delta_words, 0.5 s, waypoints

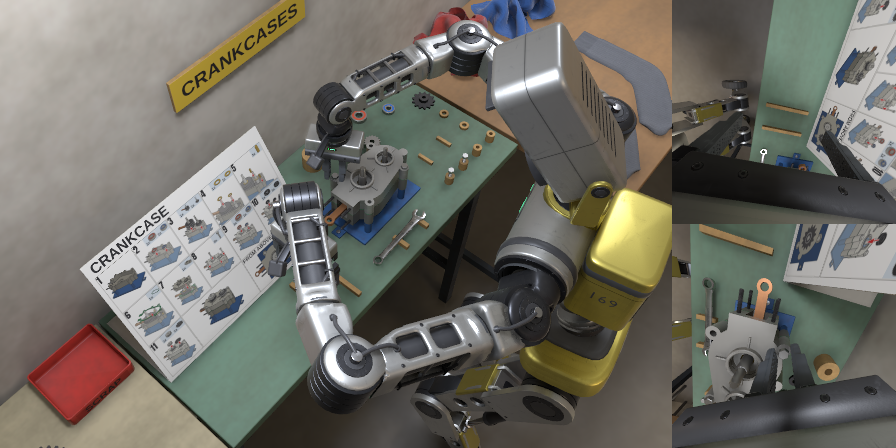R -7 1154 905, 0 100 0, -98 0 21, 20. L -58 1090 635, 0 100 0, -75 0 66, 110. Base. Camera 1282, 0 83 56, 100 0 0

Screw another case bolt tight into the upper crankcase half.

R near 1 ccw 59 L right 0 B500500500
